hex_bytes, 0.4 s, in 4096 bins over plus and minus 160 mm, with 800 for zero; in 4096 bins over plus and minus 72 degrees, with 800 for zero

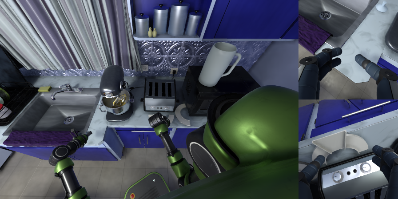R 84 781 419, -13 87 48, -97 -21 12, 94, tips 0 -56 146, 12 55 147, -12 55 146. L -465 758 309, -35 71 61, 87 0 50, 26, tips 0 22 146, 12 -21 147, -12 -21 147. Base. Head -30 50. Camera 1793, 0 77 64, 100 0 0

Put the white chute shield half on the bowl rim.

8107097D78657F273D405800800800800800800800800800800800800800800800CB2800800800800800800800800800800800800800800
